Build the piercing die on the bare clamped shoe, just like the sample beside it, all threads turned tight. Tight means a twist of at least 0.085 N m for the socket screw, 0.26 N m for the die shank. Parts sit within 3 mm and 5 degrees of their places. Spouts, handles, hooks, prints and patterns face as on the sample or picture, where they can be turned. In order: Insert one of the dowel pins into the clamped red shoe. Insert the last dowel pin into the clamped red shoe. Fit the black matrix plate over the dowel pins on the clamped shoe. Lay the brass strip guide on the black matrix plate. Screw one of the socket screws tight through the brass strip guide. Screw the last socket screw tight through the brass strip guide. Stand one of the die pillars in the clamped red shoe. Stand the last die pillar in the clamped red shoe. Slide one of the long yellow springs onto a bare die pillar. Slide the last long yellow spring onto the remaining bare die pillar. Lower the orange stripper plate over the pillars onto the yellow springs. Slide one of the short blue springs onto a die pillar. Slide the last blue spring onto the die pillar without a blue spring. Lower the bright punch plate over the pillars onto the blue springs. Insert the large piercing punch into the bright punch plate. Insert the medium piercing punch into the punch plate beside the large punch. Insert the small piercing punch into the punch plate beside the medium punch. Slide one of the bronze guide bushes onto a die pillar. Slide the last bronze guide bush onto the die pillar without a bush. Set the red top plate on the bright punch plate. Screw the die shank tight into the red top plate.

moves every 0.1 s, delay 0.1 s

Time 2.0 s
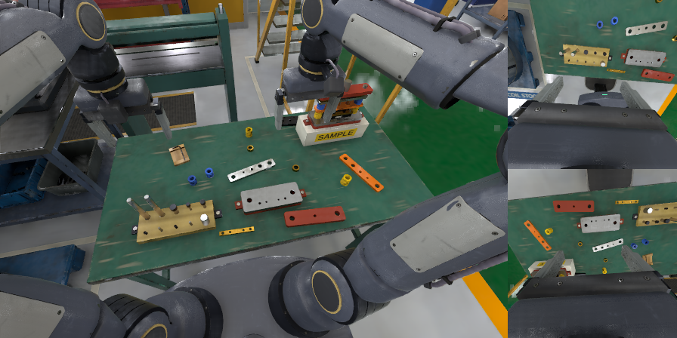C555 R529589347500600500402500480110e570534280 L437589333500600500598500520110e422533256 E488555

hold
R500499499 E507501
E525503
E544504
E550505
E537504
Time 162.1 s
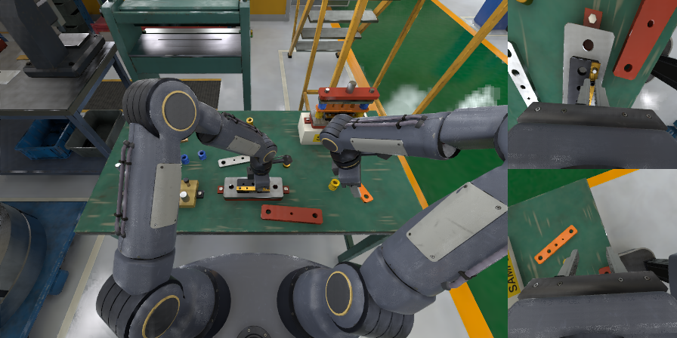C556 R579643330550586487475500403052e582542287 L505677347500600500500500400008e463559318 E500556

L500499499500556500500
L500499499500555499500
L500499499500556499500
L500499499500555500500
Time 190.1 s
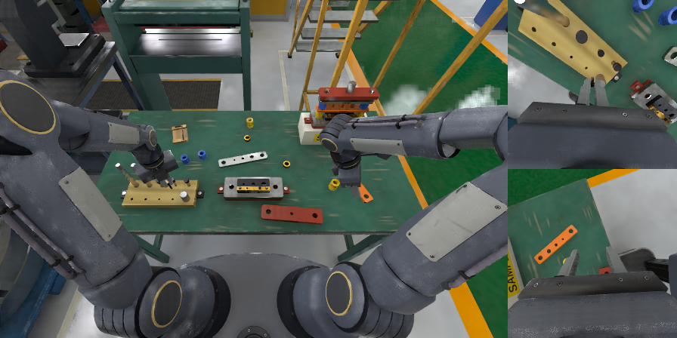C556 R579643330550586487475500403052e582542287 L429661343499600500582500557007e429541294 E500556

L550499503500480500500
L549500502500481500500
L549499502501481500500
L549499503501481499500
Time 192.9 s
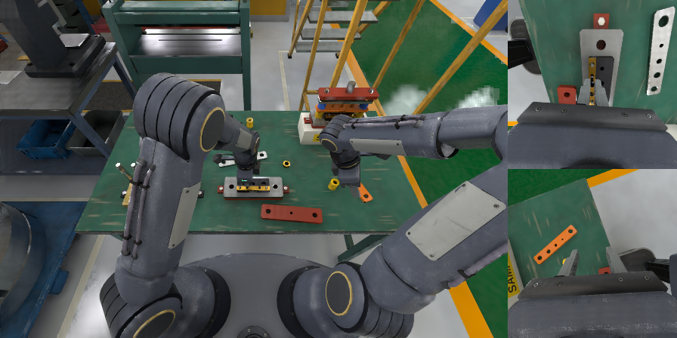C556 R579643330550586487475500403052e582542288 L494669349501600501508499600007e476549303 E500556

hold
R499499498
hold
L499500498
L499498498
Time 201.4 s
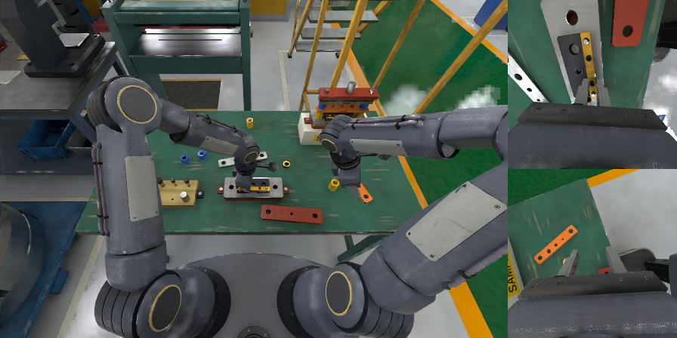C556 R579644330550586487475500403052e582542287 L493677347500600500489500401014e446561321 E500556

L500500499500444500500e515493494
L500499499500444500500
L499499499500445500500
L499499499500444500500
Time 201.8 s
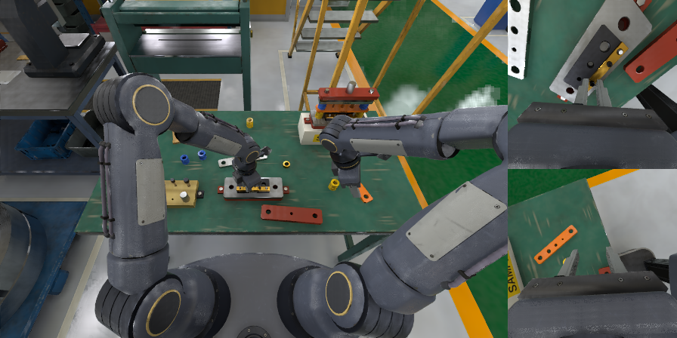C556 R579644330550586487475500403052e582542287 L493677347500600500570501429014e455557317 E500556

L499500499500443500500
L500499499500444500500
L500499499501445500500
L500499499501445500500
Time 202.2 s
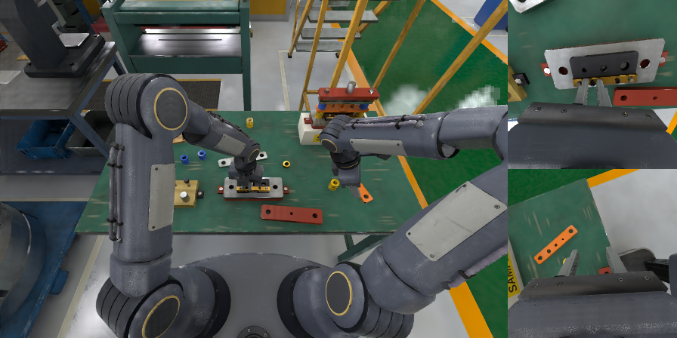C556 R579643330550586487475500403052e582542287 L493677347500600500600500492014e461555314 E500556

L499500498500444500500
L499500499500445499500
L499500499501445499500
L499499499501444500500
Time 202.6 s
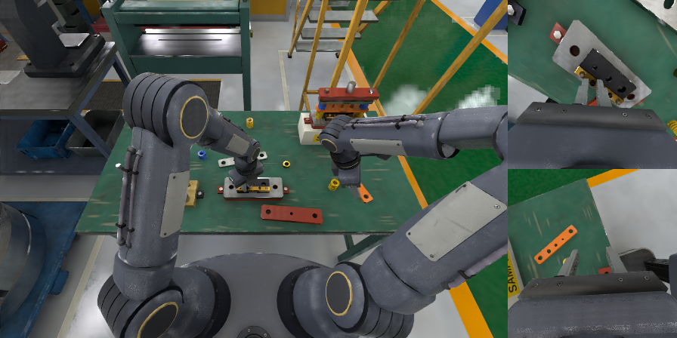C556 R579644330550586487475500403052e582542287 L493677347500600500569500572014e472553309 E500556

L500499499500444500500
L500499499500445500500e518502493
L499500499500444500500
L499500499500446500500
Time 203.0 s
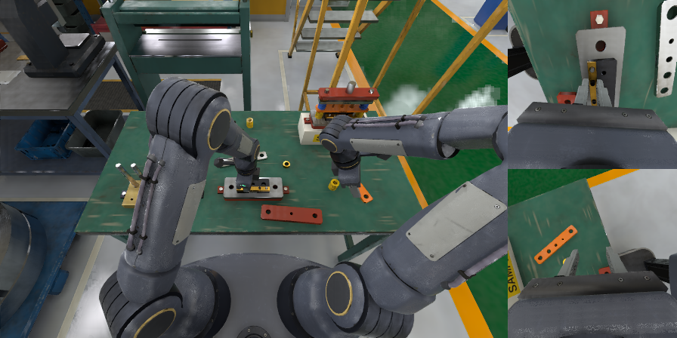C556 R579644330550586487475500403052e582542288 L493677347500600500506500600014e478553306 E500556

L499500499500445500500
L500499499501445500500
L499499499501446500500
L499499499500448500485
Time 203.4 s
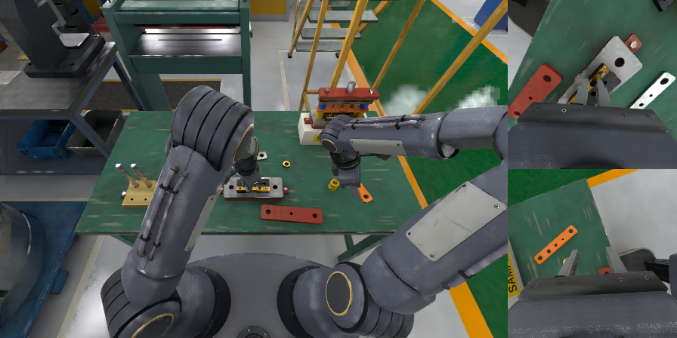C556 R579644330550586487475500403052e582542288 L493677347500600500427500568014e490555301 E500556

L499500499500465500500e518507492
hold
L499499499
hold
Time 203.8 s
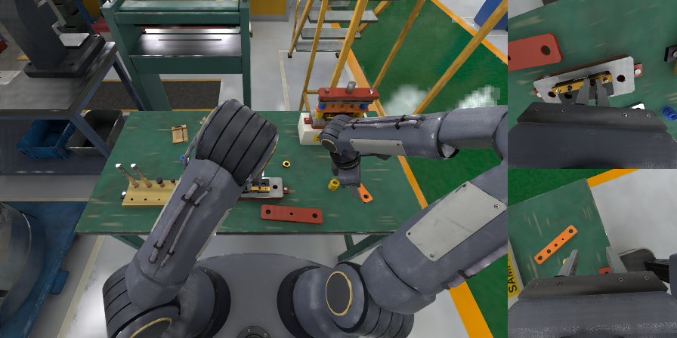C556 R579644330550586487475500403052e582542288 L493677348499600500406499533009e494557299 E500556

hold
hold
hold
hold
hold
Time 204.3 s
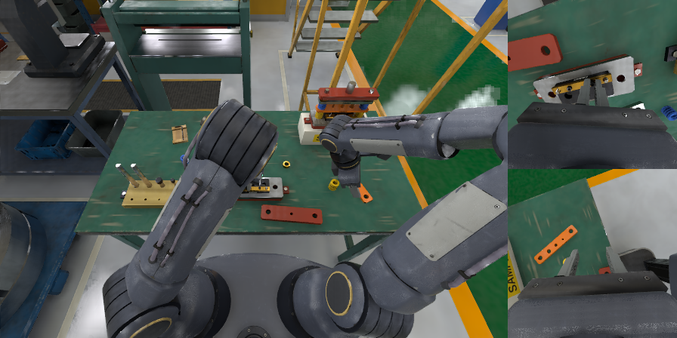C556 R579644330550586487475500403052e582542287 L493677347499600500406499534008e494557299 E500556

L499498499
hold
hold
L499498499500522500500
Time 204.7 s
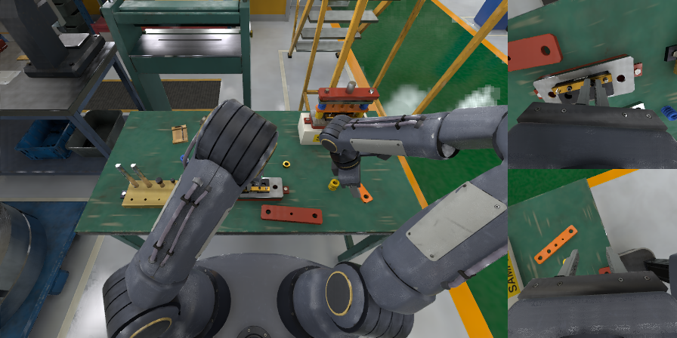C556 R579644330550586487475500403052e582542287 L493677347500600500406499534008e494556299 E500556

L499498499500544500500
L499498499500554500500
L499498499500555500500
L499498499499556500500
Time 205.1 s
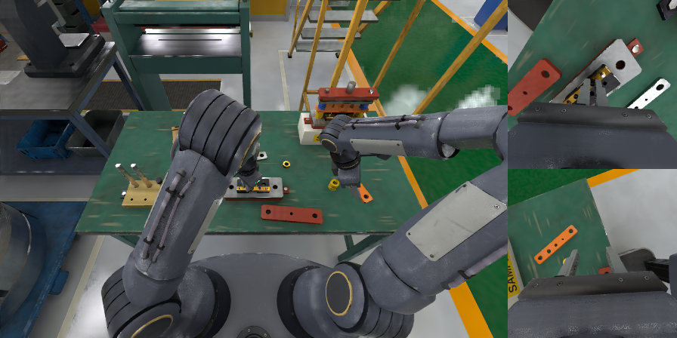C556 R579644330550586487475500403052e582542287 L493677347500600501449499586008e486554302 E500556

L499498499499557500500
L499498499500556500500
L499498499500556500500
L499498499500556500500
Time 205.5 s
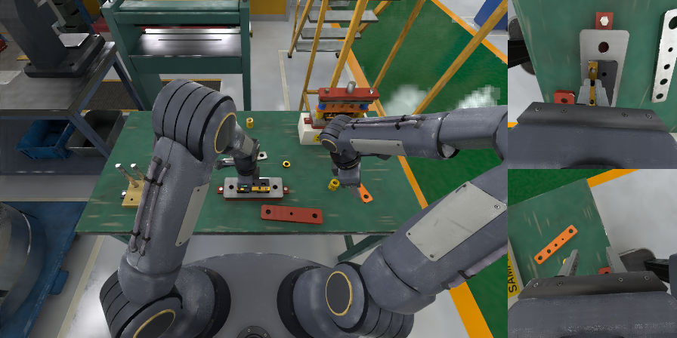C556 R579644330549586487475500403052e582542287 L493677347499600500517500599008e480553306 E500556

L499498499500554500500
L499498499500554500500
L499498499499555500500
L499498499499556500500
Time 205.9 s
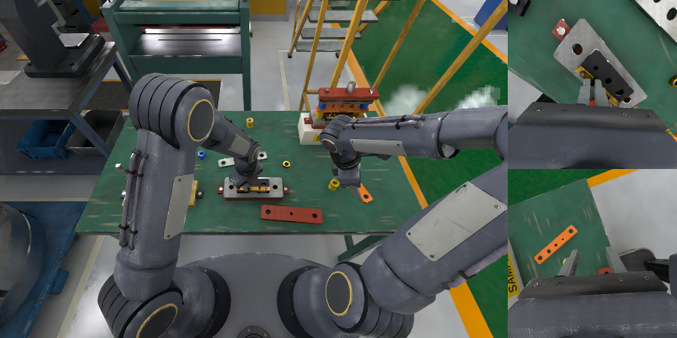C556 R579644330550586487475500403052e582542287 L493677347500600501582500557008e471553310 E500556

L499498499500555500500
L499498499500555500500
L499498499500556500500
L499498499500555500500
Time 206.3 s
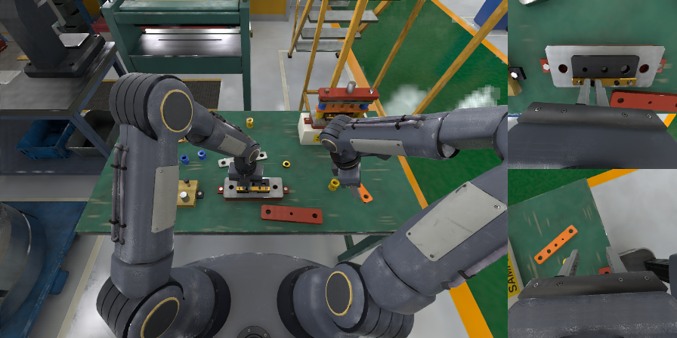C556 R579644330550586487475500403052e582542287 L493677347500600500596500471008e460555315 E500556

L499498499500555500500e478508511
L499498499500556501500
L499498499500555501500
L499498499500555500500
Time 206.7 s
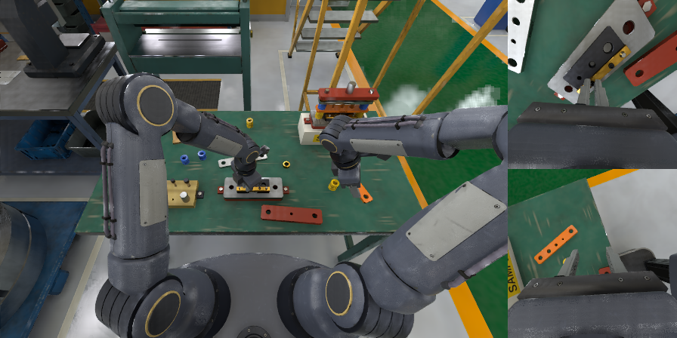C556 R579644330550586487475500403052e582542287 L493677347500600500555500416008e454557318 E500556

L499498499500555500500
L499498499500556500500
L499498499500555500500
L499498499500556500500
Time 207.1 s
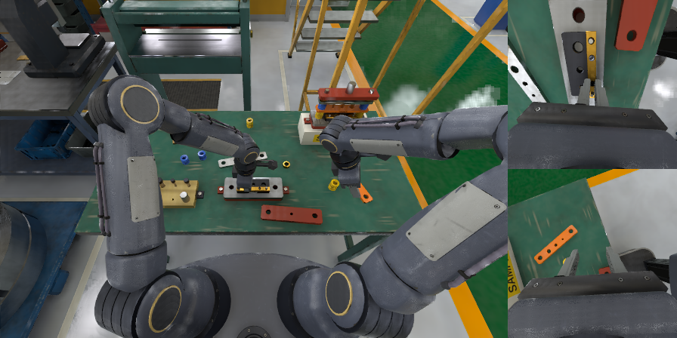C556 R579644330550586487475500403052e582542287 L493677347500600500470500404008e445562322 E500556

L499498499500556500500
L499498499500556500500
L499498499500555500500
L499498499500556500500
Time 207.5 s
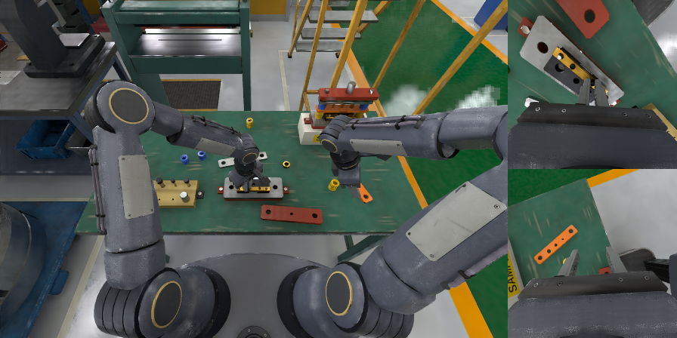C556 R579644330550586487475500403052e582542287 L493677347500600500416500446008e440566324 E500556

L499498499500556500500
L499498499500555500500e486513505
L499498499500556500500
L499498499500556500500
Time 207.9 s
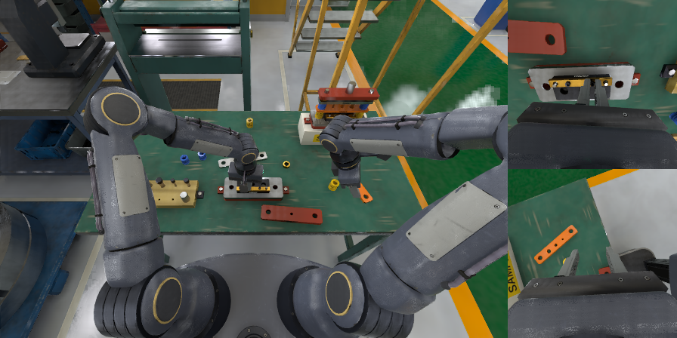C556 R579644330550586487475500403052e582542287 L493677347500600500403500523008e435570326 E500556

L499498499500551500510
L499498499500534500507
L499498499500513500500
hold
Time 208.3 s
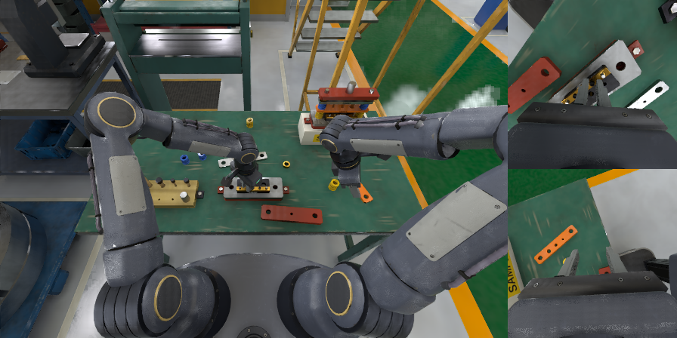C556 R579644330550586487475500403052e582542287 L493677348500600500432500573018e431575328 E500556

L500500498500496500500
L500500499500478500500
L500500499500458500500e507494498
L500499499501446500500
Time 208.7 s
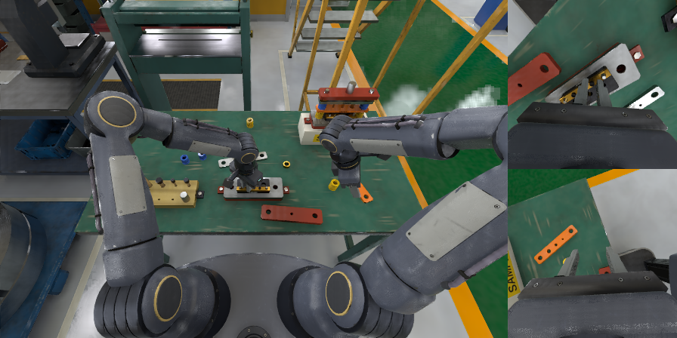C556 R579644330550586487475500403052e582542287 L493677347500600500419500558015e432574327 E500556

L500499499501444500500
L500499498500443500500
L500500499500445500500
L499500499500445500500
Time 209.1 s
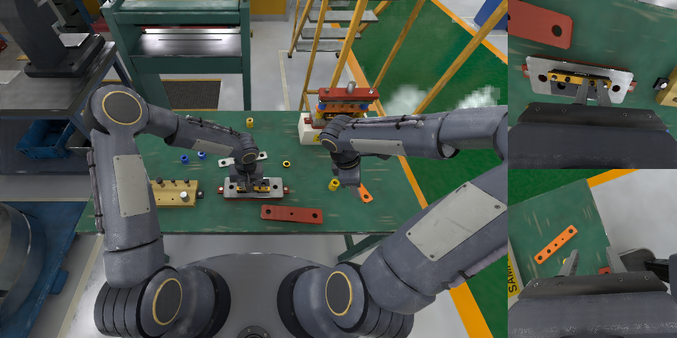C556 R579643330550586487475500403052e582542287 L493677347500600500401500483015e436569325 E500556

L499499499500444500500
L499499499500443500500e511490495
L500499499501444500500
L500499499501443500500
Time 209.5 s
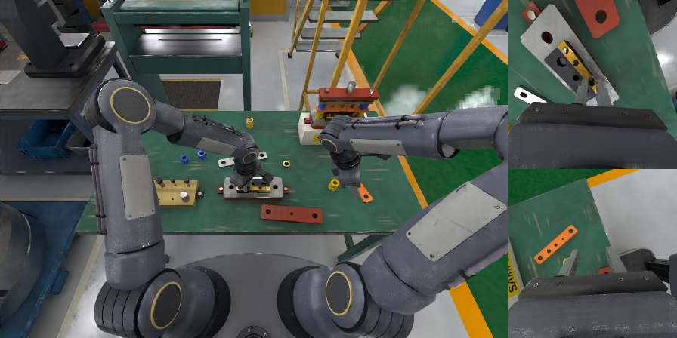C556 R579644330550586487475500403052e582542287 L493677347500600500443500418015e442564323 E500556

L500499499500444500500
L499499499500445500500
L499499499500446500500
L500499499500445499500
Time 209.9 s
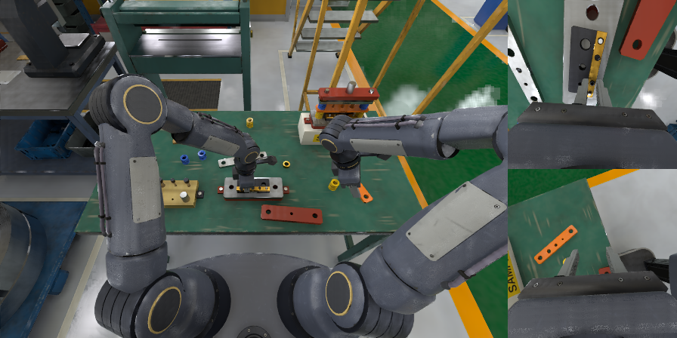C556 R579644330550586487475500403052e582542287 L493677347499600500519500402015e448560320 E500556

L500500499500445500500
L500500499500445500500
L500499499501444500500
L499499499501444500500
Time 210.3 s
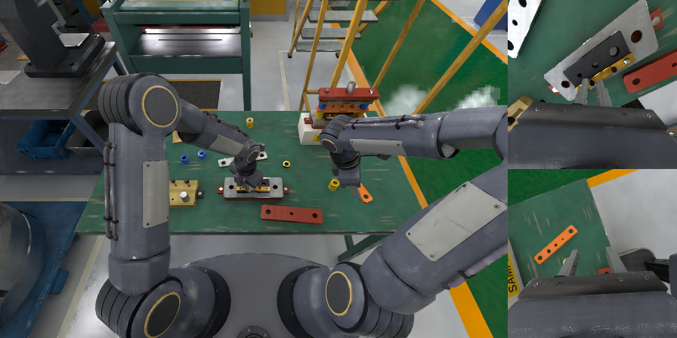C556 R579644330550586487475500403052e582542287 L493677347500600500589500454015e458555316 E500556

L499499499500445500500
L499500499500445500500
L500499499500444500500
L500499499500444500500
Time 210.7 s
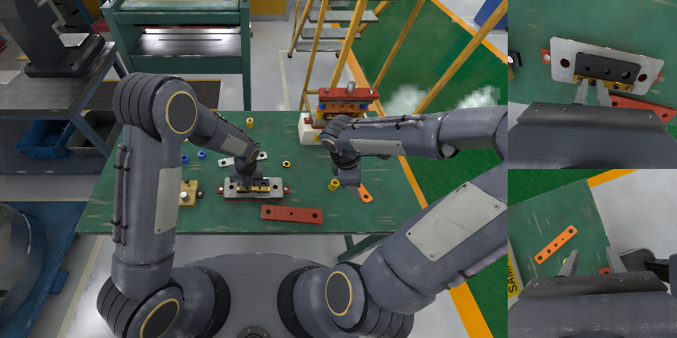C556 R579644330550586487475500403052e582542287 L493677347499600500598500521015e464554313 E500556

L499499499500445499500e516498493
L499500499501444500500
L499500499501445500500
L500499499500445500500
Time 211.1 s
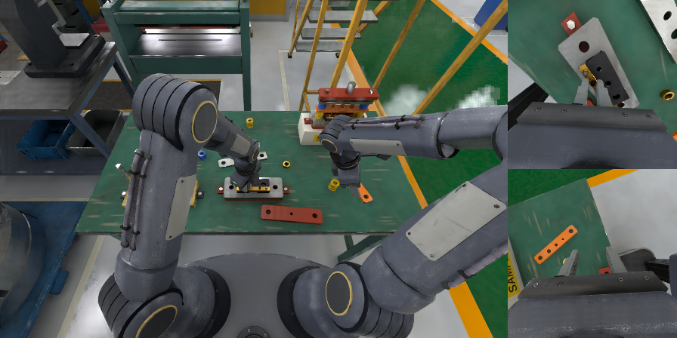C556 R579644330550586487475500403052e582542288 L493677347500600500554500584015e473553309 E500556

L499499499500444500500
L499499499500445500500
L500500499501445500500
L500499499501445500500e519504491
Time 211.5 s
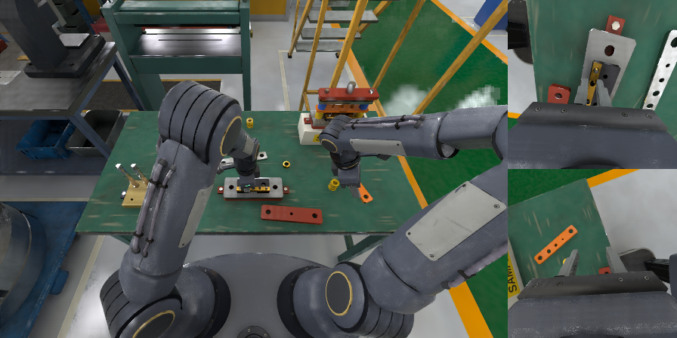C556 R579644330550586487475500403052e582542288 L493677347500600500476500597015e482553305 E500556

L499499499500445500500
L498499499500444500500
L499500499501448500500
L500500499501467500500e518507491
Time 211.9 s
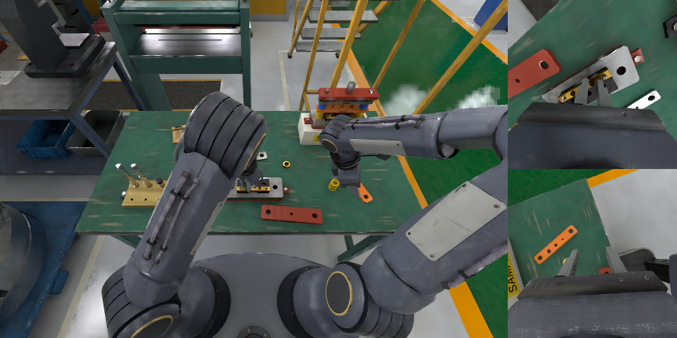C556 R579644330550586487475500403052e582542288 L493677347500600500410500544015e492556300 E500556

L499500499500487500500
hold
L499499500500500500485
hold
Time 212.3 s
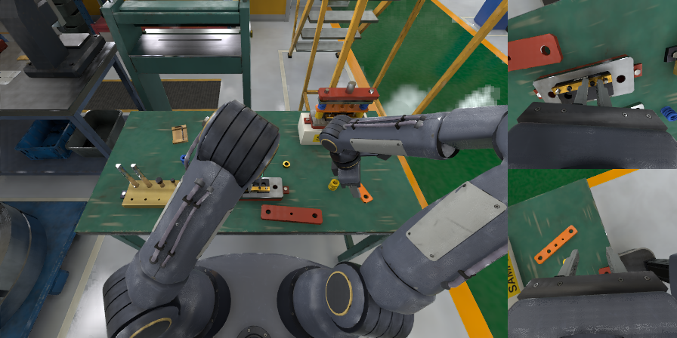C556 R579644330550586487475500403052e582542288 L493677347500600500406500533015e495557298 E500556

hold
hold
hold
hold
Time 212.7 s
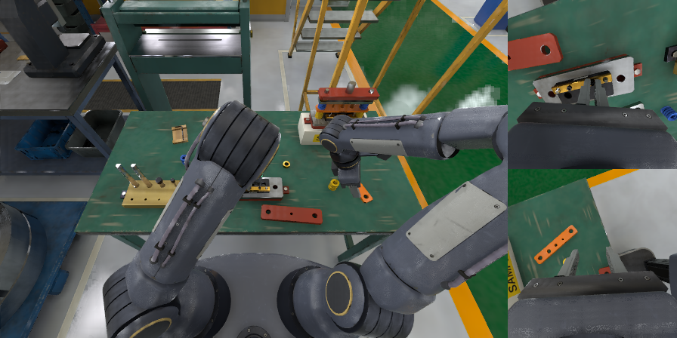C556 R579644330550586487475500403052e582542288 L493677348499600500406499533007e495557298 E500556

L499500498500522500500
L499500498500545500500
L499500498500555500500
L499500498499556500500
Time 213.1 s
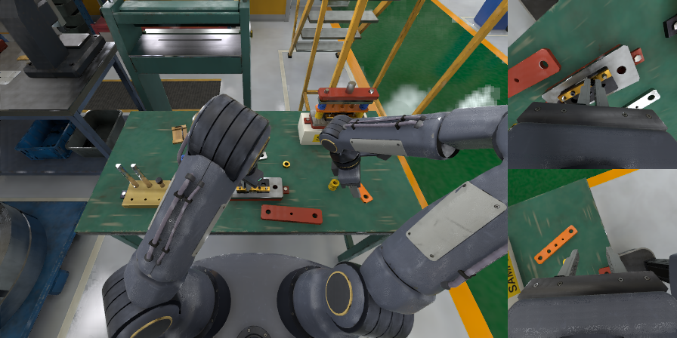C556 R579644330550586487475500403052e582542288 L493677348499600501426499568007e492556300 E500556

L499500498499555500500
L499500499499555500500
L499500499499555499500
L499500499499555499500
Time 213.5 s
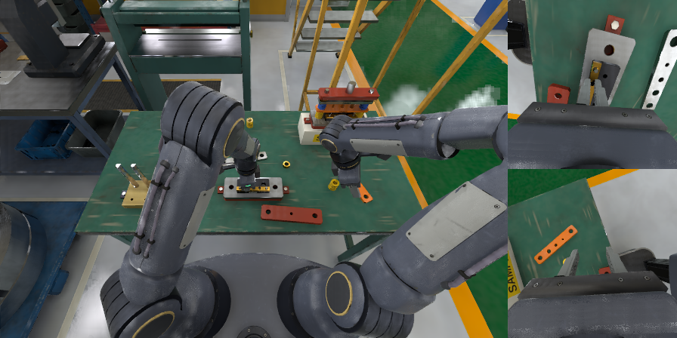C556 R579644330549586487475500403052e582542288 L493677348499600500506500600007e480553306 E500556

L499500499500556500500
L499500499500557500500
L499500499500556500500
L499500499500555500500
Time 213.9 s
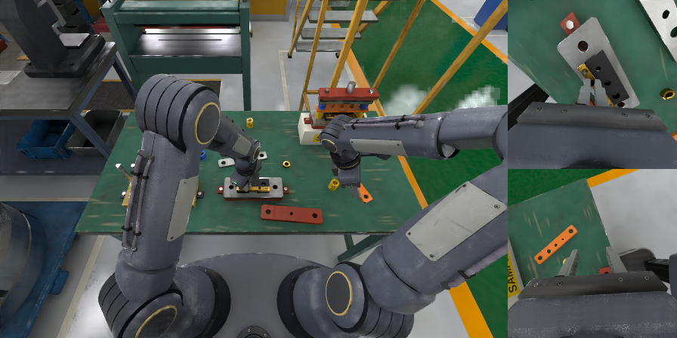C556 R579644330550586487475500403052e582542288 L493677347500600500576500565007e472553310 E500556

L499500499500555500500
L499500499500556500500
L499500499500555500500
L499500499499555500500
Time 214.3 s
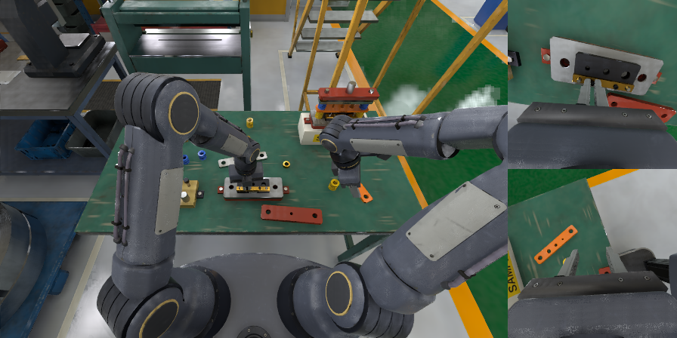C556 R579644330550586487475500403052e582542288 L493677347500600501600500501007e465554313 E500556

L499500499499555500500
L499500499500555500500
L499500499500555500500
L499500499500557500500
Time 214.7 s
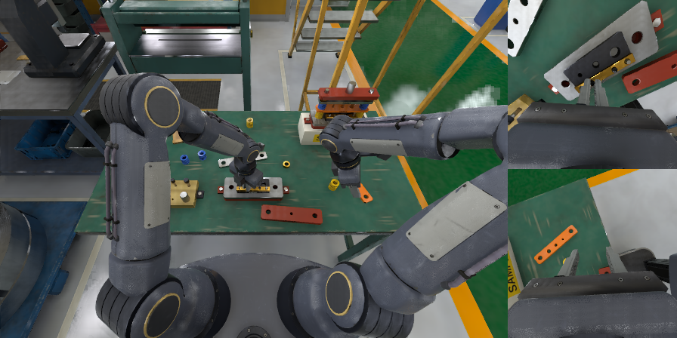C556 R579644330550586487475500403052e582542287 L493677347500600500571500430007e457556316 E500556

L499500499500556500500
L499500499500555500500
L500500499500555500500
L500500499500556500500e481513509
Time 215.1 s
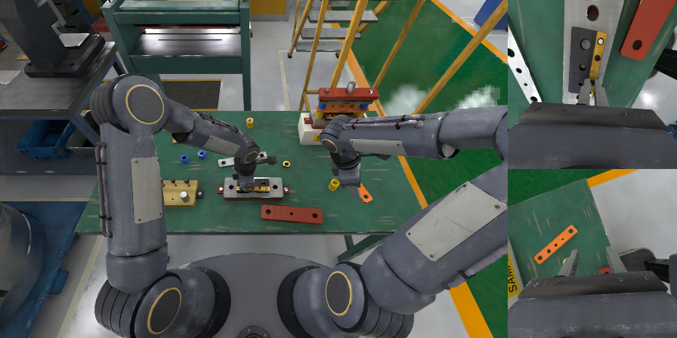C556 R579644330550586487475500403052e582542287 L493677347500600500500500400007e449559320 E500556

L500500499500556500500
L499500499500556500500
L499500499500556500500
L499500499500555500500
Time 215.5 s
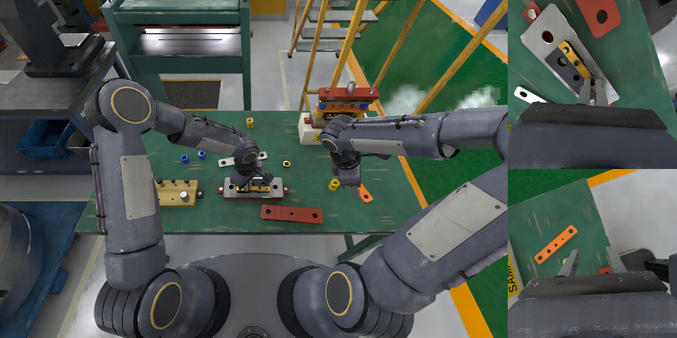C556 R579643330550586487475500403052e582542287 L493677347500600500421500438007e441565324 E500556

L499500499500555500500
L499500499500556500500
L499500499500555500500
L499500499500555500500
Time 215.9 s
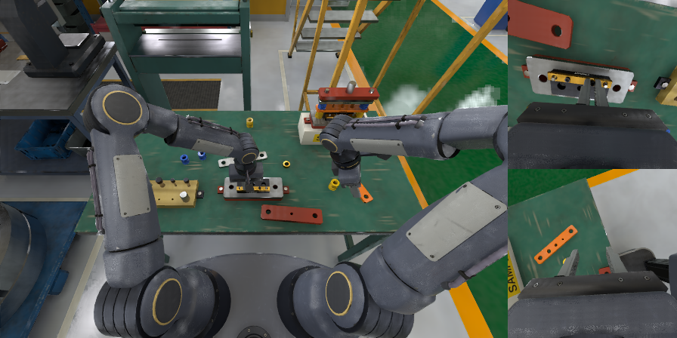C556 R579643330550586487475500403052e582542287 L493677347500600500401500513007e435570326 E500556

L499500499500555500500
L499500499500553500510e489514506
L499500499500533501507
hold
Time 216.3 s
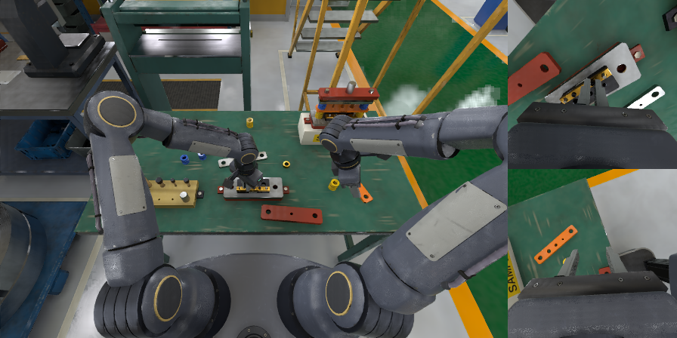C556 R579644330550586487475500403052e582542288 L493677347500600500431500572007e431575328 E500556

L499500499500502500500
hold
hold
L500499499500496500500
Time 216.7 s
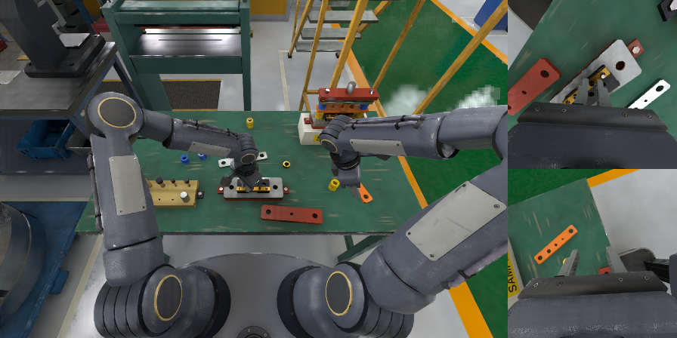C556 R579644330550586487475500403052e582542288 L493677347500600500432500574014e431575328 E500556

L500499499500477500500
L500499499500457500500
L500499499500447500500
L500499499500445500500
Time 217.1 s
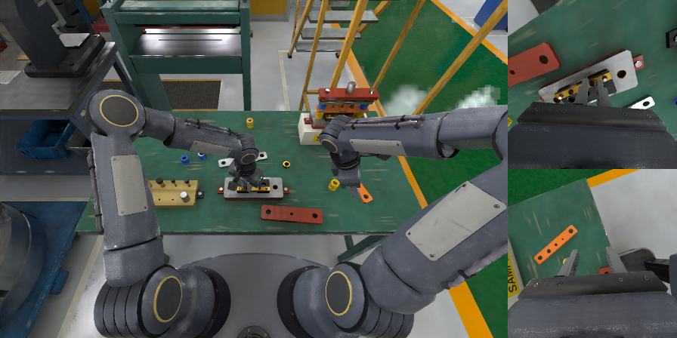C556 R579644330550586487475500403052e582542288 L493677347500600500406500533014e434572327 E500556

L500500499500443500500e510491496
L500500499501443500500
L499500499501444500500
L499499499500445500500
